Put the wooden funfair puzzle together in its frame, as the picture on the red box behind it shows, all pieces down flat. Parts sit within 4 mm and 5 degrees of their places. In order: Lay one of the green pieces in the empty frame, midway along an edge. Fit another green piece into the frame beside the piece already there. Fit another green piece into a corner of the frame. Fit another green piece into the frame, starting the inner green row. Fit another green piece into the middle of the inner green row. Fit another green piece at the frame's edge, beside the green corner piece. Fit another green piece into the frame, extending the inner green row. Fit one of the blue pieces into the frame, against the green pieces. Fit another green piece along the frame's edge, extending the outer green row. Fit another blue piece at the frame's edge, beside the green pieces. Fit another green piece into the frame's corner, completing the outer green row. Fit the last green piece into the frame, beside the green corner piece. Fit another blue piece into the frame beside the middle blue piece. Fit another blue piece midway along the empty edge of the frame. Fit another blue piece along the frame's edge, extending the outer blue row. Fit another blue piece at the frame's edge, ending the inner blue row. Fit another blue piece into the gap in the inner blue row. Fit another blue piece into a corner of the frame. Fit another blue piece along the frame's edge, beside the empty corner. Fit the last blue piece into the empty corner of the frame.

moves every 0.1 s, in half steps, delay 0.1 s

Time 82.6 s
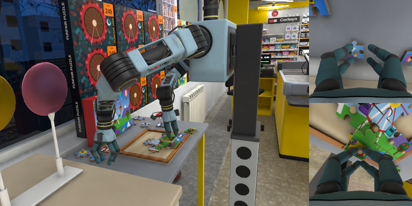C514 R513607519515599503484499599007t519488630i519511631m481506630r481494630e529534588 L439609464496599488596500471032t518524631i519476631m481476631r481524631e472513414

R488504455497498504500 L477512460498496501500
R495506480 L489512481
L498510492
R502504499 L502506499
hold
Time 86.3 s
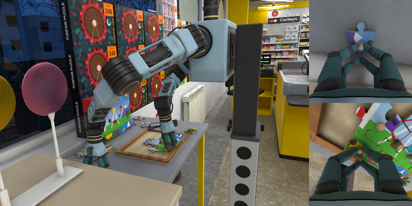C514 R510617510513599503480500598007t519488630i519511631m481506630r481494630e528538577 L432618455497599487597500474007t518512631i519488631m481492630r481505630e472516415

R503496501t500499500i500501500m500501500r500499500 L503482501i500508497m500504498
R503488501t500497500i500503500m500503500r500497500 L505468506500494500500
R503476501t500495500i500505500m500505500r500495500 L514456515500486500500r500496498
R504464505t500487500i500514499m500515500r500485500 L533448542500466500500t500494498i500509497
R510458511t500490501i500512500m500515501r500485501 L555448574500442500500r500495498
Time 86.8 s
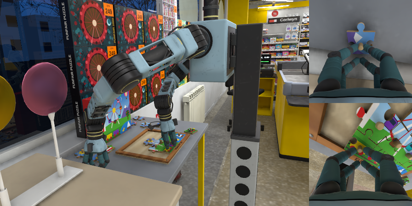C514 R510615510513599503479500598015t519483631i519514631m481509630r481490630e527537578 L433614456497599487597500478007t518512631i519488631m481492630r481505630e472515414

R520462528500504500500t500495501i500508500 L581458610500412500500i500510496m500505498
R534472548500506500500 L600470636500390500500t500493497i500511495m500507497r500494497
R550486573500510500500t500501500m500503500r500497500 L612482657500376500500t500492497i500513494m500508497r500492496
R563494590500512500500 L616490666499370498500t500491497i500514494m500509496r500491496e473544588
R570498600500514500500 L619494672499368498500m500509496
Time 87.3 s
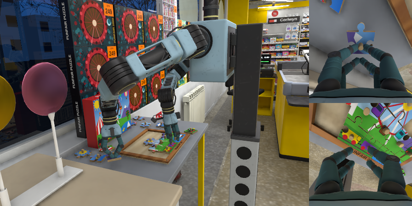C514 R515609518513599502483500599032t519476631i519524631m481523631r481477631e529535586 L449607479505599488592500539006t518512631i519489631m481492630r481504630e470517420

R572498605500516500500 L618496674499366498500
R573500607501516497500 L615498676500366500500t500491496r500491495
R575500606501516497500 L613498677500366500500
R575500606501516497500 L607498679502366499500
R575500606502516499500 L605498680502364499500
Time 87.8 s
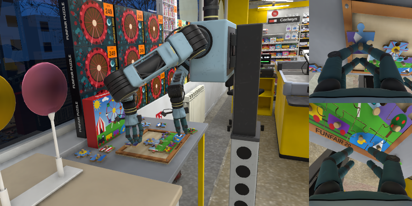C514 R529609539513599501493500600031t519476631i519524631m481524631r481476631e543531605 L471607513513599495528501596006t518511631i519489631m481492630r481504629e467527440

R575498606502516499500 L601498680502364499500
R574498604502516499500 L597498677501366502500
R571498603502516499500 L592498671501368502500
R569500598502514499500 L585498661503374501500
R559502583502512499500 L572500638503392501500
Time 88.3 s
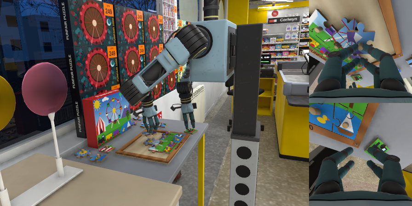C514 R543609560513599499504500600031t519476631i519524631m481524631r481476631e565522620 L490607548512599507443501582006t518511631i519489631m481492630r481504629e475538466

R547506566500510500500 L557502610503412501500
R531510543 L539504572503440501500
R519514526 L521506543503462501500
R510514511501502497500 L509508518
R504512503 L503508505
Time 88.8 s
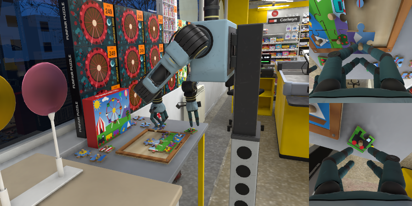C514 R551611571513599498509501600031t519476631i519524631m481524631r481476631e580515624 L499608567507599512411500545006t518511631i519489631m481492630r481504629e487541484

hold
hold
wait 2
L499500498
hold
R499498494
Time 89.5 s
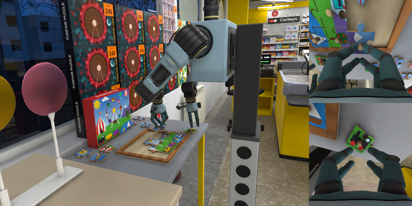C514 R551612571514599498510500600031t519476631i519524631m481524631r481476631e580515623 L500609567506599513410500543006t518511631i519489631m481492630r481504629e488541485

hold
hold
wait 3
Lt500492497i500515493
hold
hold
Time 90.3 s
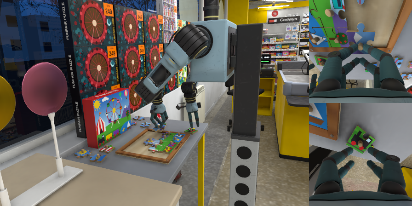C514 R551612571514599498510500600031t519476631i519524631m481524631r481476631e580515623 L500609567506599513410500543006t518511631i519489631m481492630r481504629e488541485

hold
hold
L499498494
hold
hold
hold
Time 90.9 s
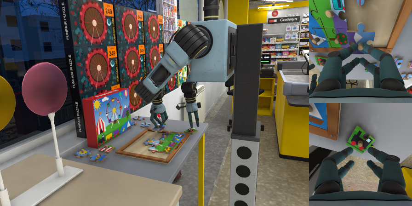C514 R551612571514599498510500600031t519476631i519524631m481524631r481476631e580515623 L499609567506599513410500543006t518511631i519489631m481492630r481504629e488541485

hold
R498512496t500505500i500494500m500495500r500504500 L505512497
R496524497 L507524497
R495532498t500506500m500495500r500504500 L509532496500502500500
R496532497501500502500t500506500i500494500m500495500r500505500 L505530497
R498524496t500506500i500494500m500495500 L504526498
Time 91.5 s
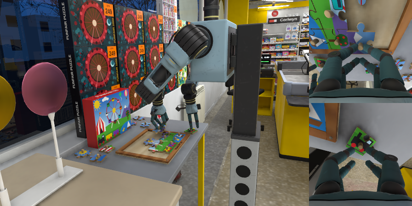C514 R550615571514599499510500600022t519481631i519519631m481520631r481479631e578517623 L500611567506599513410500543006t518511631i519489631m481492630r481504629e489542485

R501516497t500506500i500494500m500495500r500504500 L501520497
Rt500506500i500494500m500495500r500504500 L501516497
Rt500506500i500494500m500495500r500504500 L501514497
Rt500500499i500499499m500495500r500504500 L501510497
Rt500500499m500495500r500504500 L501506497
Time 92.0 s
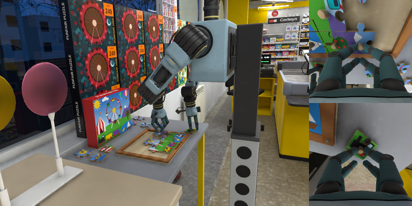C514 R550618571513599499510500600009t519488632i519513632m481513631r481485631e577519622 L500616567506599513410500544006t518511631i519489631m481492630r481504629e491543486

Ri500499499m500495500r500504500
Rm500495500r500504500
Rm500495500r500504500
Rr500504500
Rr500504500
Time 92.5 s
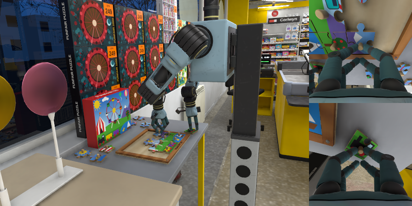C514 R550618571513599499510500600010t519487631i519514632m481506631r481490631e577519622 L500617567506599513410500544006t518512631i519489631m481492630r481504629e491543486

Rt500503499i500495498m500496498r500503498
Rt500506498i500490496m500492496r500508496 Lt500494498i500511495m500507497r500493497
R499492498t500509496i500485494m500487493r500512494 Lt500498499i500504498m500502499r500498499
R499484498 L501496497t500501500i500499500m500499500r500501500
R497470493 L501486497t500503500i500497500m500497500r500503500
R492458484500498500500 L501476497t500505500i500495500m500495500r500505500
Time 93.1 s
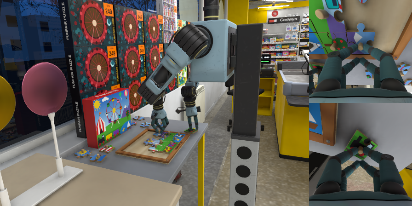C514 R550617571513599499510500600007t519489630i519512631m481504630r481493630e577518622 L500617567506599513410500544008t518513631i519488631m481492630r481505630e491543486

R478450457500496500500 L497464495500502500500t500513500i500487500m500487501r500516501
R459448428500492500500e435516489 L490458487500506500500t500510500i500489500m500487501r500516501
R438460397500490500500e389538471 L469462468498514501500i500492500
R421472371502486499500 L446472448498524501500t500501500i500497500r500507501
R412486356502486499500 L418484426496536502500m500497500r500504500
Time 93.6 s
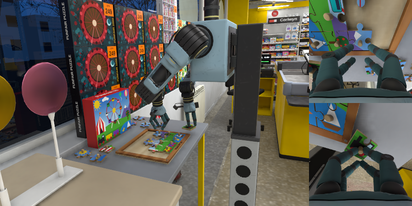C514 R544609562513599499507500600007t519489630i519512631m481504630r481493630e570520621 L499611565506599512411500546031t518524631i519476631m481479631r481520631e488541483

R409492346500484500500 L398492411497546504500
R408494342498484501500 L383498403497552504500
R409496342498484501500 L376498402497554504500
R409496342498484501500 L370500404495556504500
R408498344498484501500 L367498406495556504500
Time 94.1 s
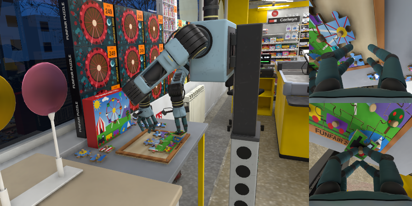C514 R527607534514599501496499600007t519489630i519512631m481504630r481493630e541532603 L480609549507599509428499570032t518524631i519476631m481476631r481524631e476538470

R410498348498484501500 L362500410495556504500
R414498357498484501500 L362500415495556504500
R426498376499486503500 L363498421498554505500
R439500400497490504500 L368498428498552505500
R459502433 L385500440498546505500
